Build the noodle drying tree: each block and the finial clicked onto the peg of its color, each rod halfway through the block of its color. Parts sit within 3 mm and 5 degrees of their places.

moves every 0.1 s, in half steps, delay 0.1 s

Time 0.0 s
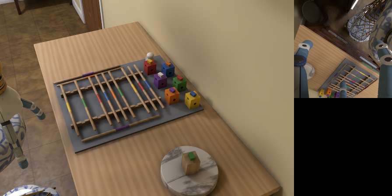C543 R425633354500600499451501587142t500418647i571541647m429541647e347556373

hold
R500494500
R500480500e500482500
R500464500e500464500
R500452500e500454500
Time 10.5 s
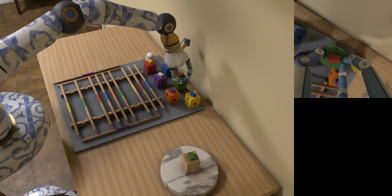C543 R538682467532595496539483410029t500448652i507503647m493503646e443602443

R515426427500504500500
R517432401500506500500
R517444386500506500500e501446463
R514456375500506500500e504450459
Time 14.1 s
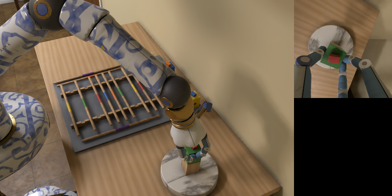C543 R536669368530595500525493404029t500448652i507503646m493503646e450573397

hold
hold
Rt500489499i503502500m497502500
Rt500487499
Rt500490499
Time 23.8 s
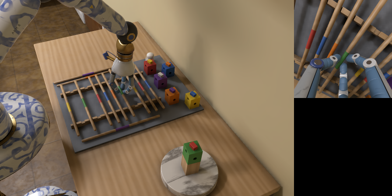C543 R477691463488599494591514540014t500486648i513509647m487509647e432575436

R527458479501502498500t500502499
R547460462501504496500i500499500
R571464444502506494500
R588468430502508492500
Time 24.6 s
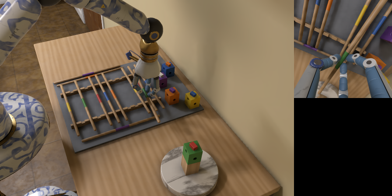C543 R504677441495600498595506532014t500486648i513509647m487509647e439572424

R580490420502506492500
R566494426502506494500
R542496442501504496500e519512479
R523498459
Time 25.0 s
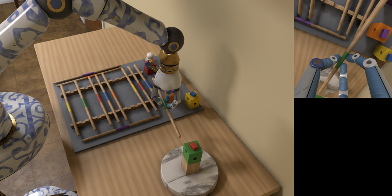C543 R520675424499600500596501527014t500486648i513509647m487509647e447576415

R508498479
hold
hold
hold
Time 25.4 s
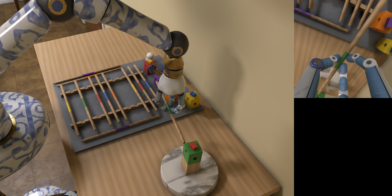C543 R522675420499600500596501527014t500486648i513509647m487509647e449577413

hold
R503494489
R508488479501498498500
R509490476501496498500
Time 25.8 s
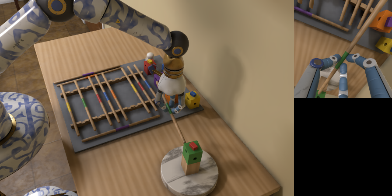C543 R522674419500600500596500527014t500486648i513509647m487509647e449577413

R508496479
R506500485
R505502489
R505502489
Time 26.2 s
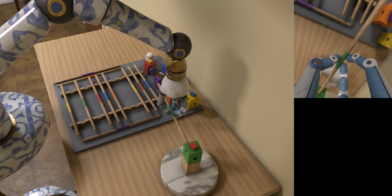C543 R524673416500600500596500529014t500486648i513509647m487509647e449577411

R503502490
R502500494
hold
hold
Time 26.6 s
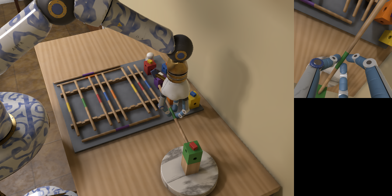C543 R525674414500600500596500529014t500486648i513509647m487509647e450577410

hold
R502500492
R505500485
R507498477
R509498471502500501500
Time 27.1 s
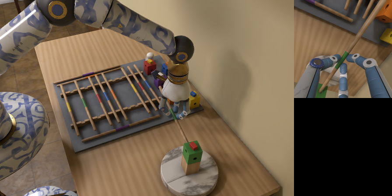C543 R525674412500600500596500529014t500486648i513509647m487509647e451578409

R510498459
R514500452
R516500446
R516500446
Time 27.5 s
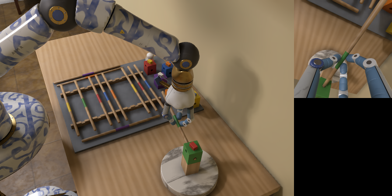C543 R528674403500600501596500529014t500486648i513509647m487509647e452578405

R512498452
R510500461
R506500479
hold
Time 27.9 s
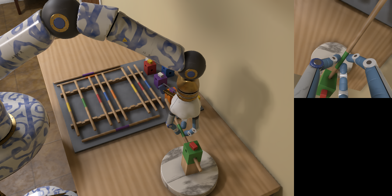C543 R530674394500600501596500529014t500486648i513509647m487509647e455580400

hold
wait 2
Rm500499500
Rt500501500i500499500
Rt500499500i501500500m499500500
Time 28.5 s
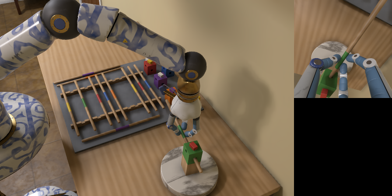C543 R530674394500600501596500529015t500486648i513509647m487509647e455581399

R501500502t500498500i501501500m499501500
R496500522t500498500i502501500m498501500
R486502546t500497500i503502500m497502500
R479504571t500496500i503501500m497501500
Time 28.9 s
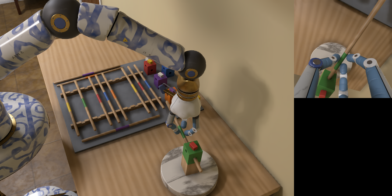C543 R530674397500600501596500529018t500483648i515510647m486510647e455580400

R476504580498502501500t500497499i502500500
R479504569t500499499
R486504548m499499500
R493502523
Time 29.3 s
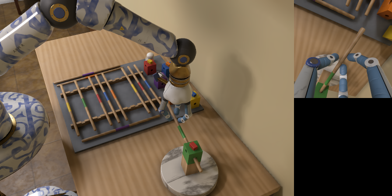C543 R525675411499600499596501528023t500480647i517510647m484510647e452579408

R498500508
hold
hold
Rt500503501i497498500m503498500
hold
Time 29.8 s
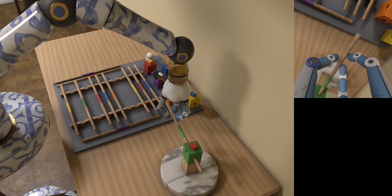C543 R525675413499600500596501528023t500481647i517510647m483510647e451578409

Rt500504500m503498499
Rt500506499
Rt500506498
Rt500507498m502499499
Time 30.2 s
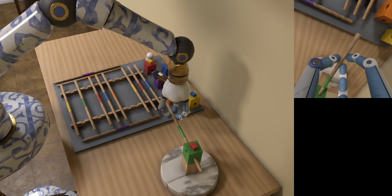C543 R525675413499600500596501528016t500485648i514509647m486508647e451578409

Rt500507497i498498499m503498499
Rt500508497i498496498m503496499
Rt500508497i497494498
Ri497493498m502494499
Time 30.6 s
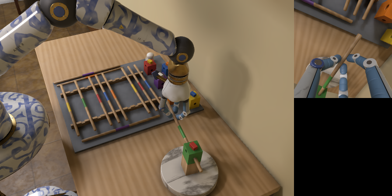C543 R525675413499600500596501528014t500487647i514510647m487509647e451578409

Ri497493497m502493498
hold
R500498500t500501499i500499499m500499499
R498494499501500498500
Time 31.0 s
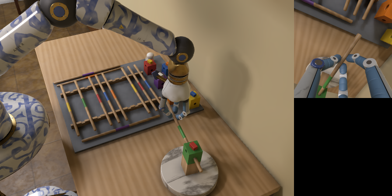C543 R525675413499600500596501528014t500487648i513509647m487508647e451578409

R499490498
R500492492i500499500
R505496483
R509500471m501499500
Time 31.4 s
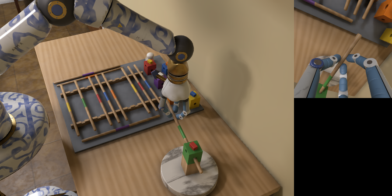C543 R525674412500600500596500528015t500486648i514509646m486509647e450577409

R511500462
R513500456
R514500452
R515500448
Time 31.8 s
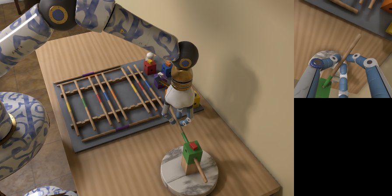C543 R527674404500600500596500528015t500486647i514509647m487509647e452578405

R515500448
R513500458
R509498469
R505498483
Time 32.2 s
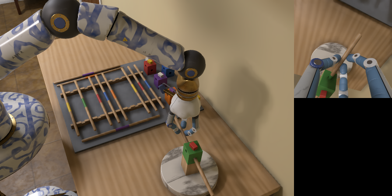C543 R530674395500600500596500528015t500486647i514509647m487509647e455580400

hold
R501500498
hold
Rt500502499
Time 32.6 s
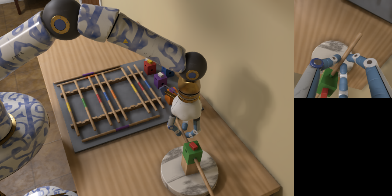C543 R531674393500600500596500528015t500486647i514509647m487509647e455581399

Rt500501500i500499500m500499500
Rt500499500i501500500m499500500
Rt500498500i501501500m499501500
Rt500498500i502501500m498501500
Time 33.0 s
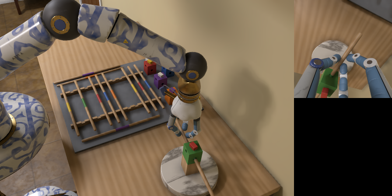C543 R531674393500600500596500528016t500485648i514509647m487509647e455581399

Rt500497500i503502500m497502500
Rt500495500m497501500
Rt500497499i501500500m498500500
Ri500499500
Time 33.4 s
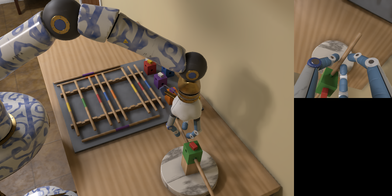C543 R531674393500600500596500528023t500481648i517511647m484511647e455581399

Rt500503499m500499499
Rt500503501i497498500m503497500
Rt500503501i497498500
Rt500504500i497498500m503498500
Rt500505499
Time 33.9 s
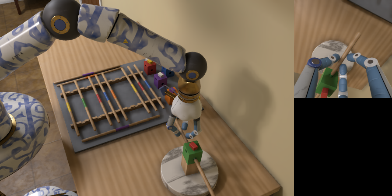C543 R531674393500600500596500528019t500483648i515509647m485509647e455581399

Rt500505499
Rt500506499m501498499
Rt500507498i498497499m502497498
Rt500508497i498496498m502496498
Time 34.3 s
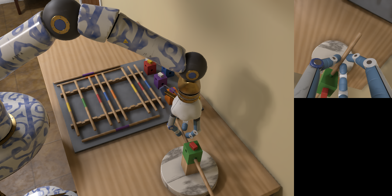C543 R531674393500600500596500528015t500486648i514509647m486509647e455581399

Rt500508496i497494498m502495498
Ri497493497m502494498
Rt500507496
hold
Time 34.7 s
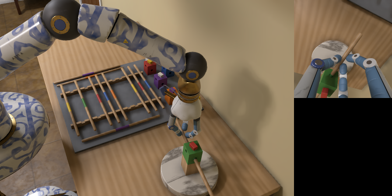C543 R531674393500600500596500528013t500488647i513509647m487509646e455581399

Rt500501499i500499500m500499500
hold
R498498499500498500500
hold
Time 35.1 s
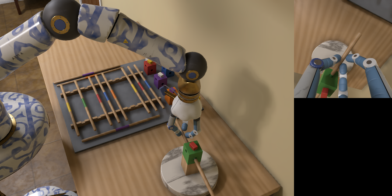C543 R531674393500600500596500528014t500486647i513508646m487508647e455581399

R499498496m500499500
R501500496
hold
hold
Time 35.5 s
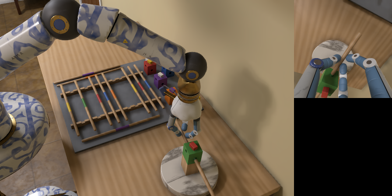C543 R531674392500600500596500529014t500486647i513509647m486509647e455581399

hold
Rt500501500i500499500
Rt500499500i501500500m499500500
Ri501501500m499501500
Rt500498500i502501500m498501500
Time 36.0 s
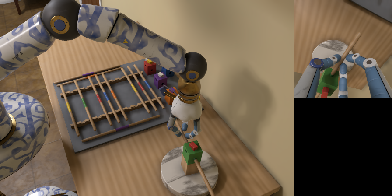C543 R531674392500600500596500529015t500485648i513509647m486509647e455581399

Rt500498500i503501500m497501500
Rt500496500i503502500m496502500
Rt500496499i502501500m498501500
R500496500t500498499i501500500
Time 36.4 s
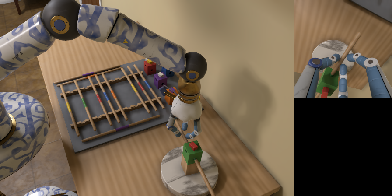C543 R531674392500600500596500529020t500483648i516510647m484510647e455581399

R500480500i500499500m501499500
R496462501
R480448511
R459446525499498502500
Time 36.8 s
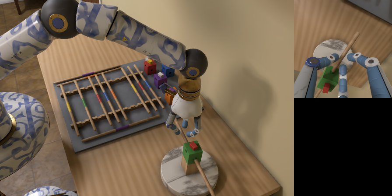C543 R530670392500600500596500529023t500481647i517510647m483510647e454579398

R431460544499498504500
R408478558499498504500e435434537
R395494565498496506500
R393504566498496506500
